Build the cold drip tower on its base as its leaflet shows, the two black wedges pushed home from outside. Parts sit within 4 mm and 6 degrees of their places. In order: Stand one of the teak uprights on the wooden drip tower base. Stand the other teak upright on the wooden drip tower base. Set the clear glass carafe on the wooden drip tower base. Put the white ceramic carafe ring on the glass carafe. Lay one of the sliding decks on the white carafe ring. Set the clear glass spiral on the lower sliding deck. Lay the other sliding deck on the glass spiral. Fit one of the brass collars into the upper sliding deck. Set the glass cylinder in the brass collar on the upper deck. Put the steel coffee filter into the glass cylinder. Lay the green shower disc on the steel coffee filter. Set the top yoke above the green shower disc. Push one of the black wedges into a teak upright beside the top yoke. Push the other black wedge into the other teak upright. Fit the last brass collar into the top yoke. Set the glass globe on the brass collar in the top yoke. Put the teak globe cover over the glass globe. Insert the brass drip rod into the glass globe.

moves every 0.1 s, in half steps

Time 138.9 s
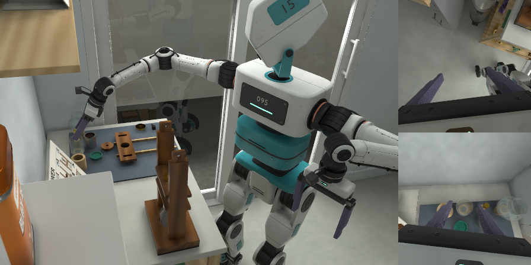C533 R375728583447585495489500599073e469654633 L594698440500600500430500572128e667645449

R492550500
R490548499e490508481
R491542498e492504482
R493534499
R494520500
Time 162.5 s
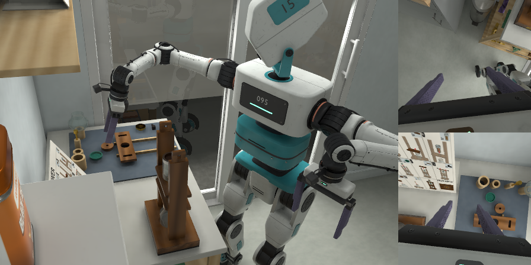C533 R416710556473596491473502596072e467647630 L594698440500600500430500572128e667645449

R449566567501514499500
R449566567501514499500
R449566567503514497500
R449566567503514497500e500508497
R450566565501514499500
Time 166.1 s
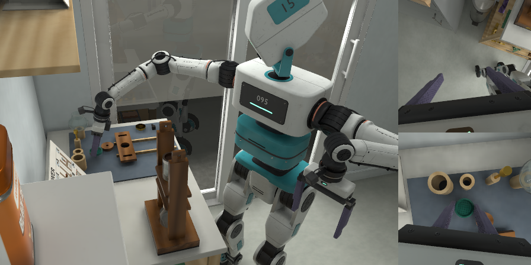C533 R393750585476597499495500600056e466656628 L594698440500600500430500572128e667645449

R555434469500490497500
R573442458500488497500
R581448452500486497500
R584450451500486494500
R584452451500486494500
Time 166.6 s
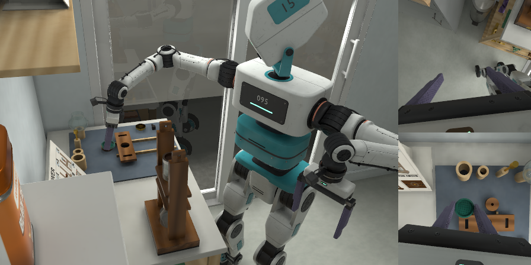C533 R413732574478597496483500599056e471653637 L594698440500600500430500572128e667645449

R584452451500486494500
R584450451501486496500
R585452453501484496500
R584452451498484496500
R585452450500486494500e492482482
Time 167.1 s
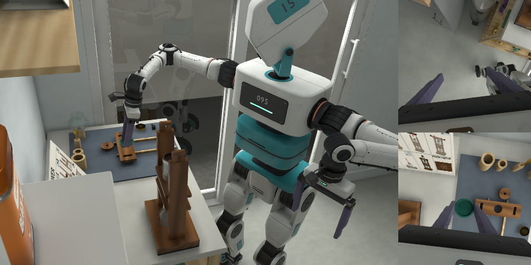C533 R435718561481598493469501595056e471651638 L594698440500600500430500572128e667645449

R585450450500486494500e489474477
R584450451500486494500
R584450451500486494500
R584450451500484497500
R584452451500484497500
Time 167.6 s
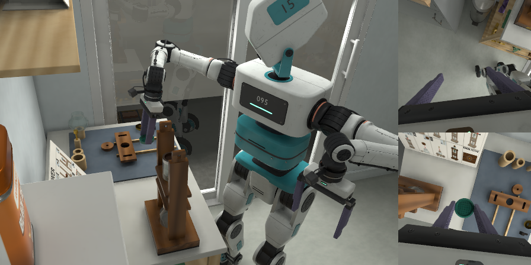C533 R456706549485598490458502591056e467644629 L594698440500600500430500572128e667645449

R582452453500486494500
R582450453500486494500e488462444
R582450450498486496500e492454440
R581450449500486497500
R581452446500484497500
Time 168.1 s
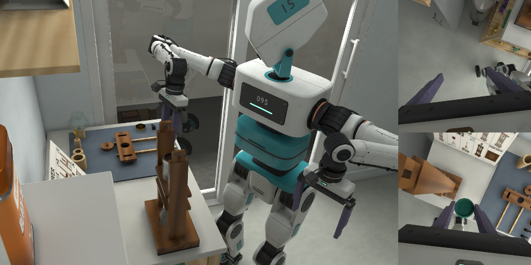C533 R481691534489599488445504584056e464633613 L594698440500600500430500572128e667645449

R575452441499484499500
R570452437497484500500e511454421
R563454430497484500500e518456417
R552456421497484503500e523460414
R529464411496484507500e526468414
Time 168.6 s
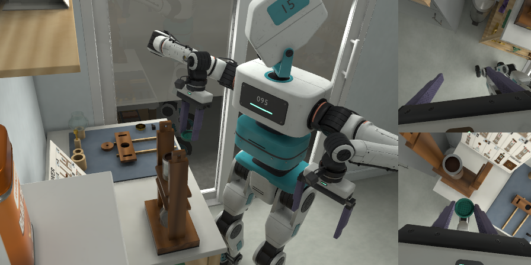C533 R498679518490599486434504575056e468621589 L594698440500600500430500572128e667645449

R503474406496484510500e527478422
R475488414496488510500e518494441
R453498426496492507500e509506460
R443504441e501514474
R441506455497498503500e499514483
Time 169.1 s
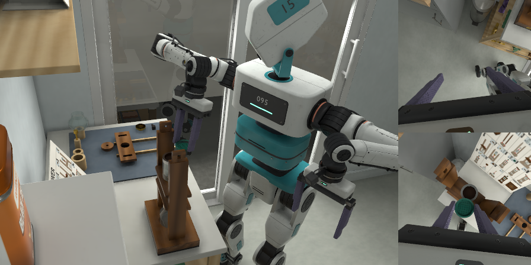C533 R494674495485598483426500567056e473620573 L594698440500600500430500572128e667645449

R449506468e499512489
R460504475e498510493
R477504487e498506496
hold
hold
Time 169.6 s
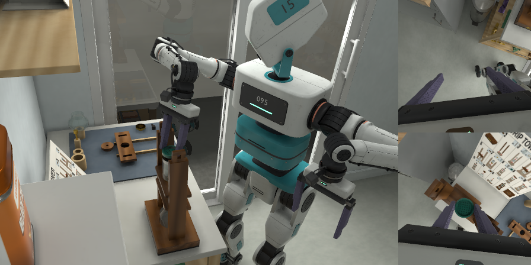C533 R484676488484597483426500567056e473622571 L594698440500600500430500572128e667645449

hold
R501504501
R503508500
R501512499
R500512500
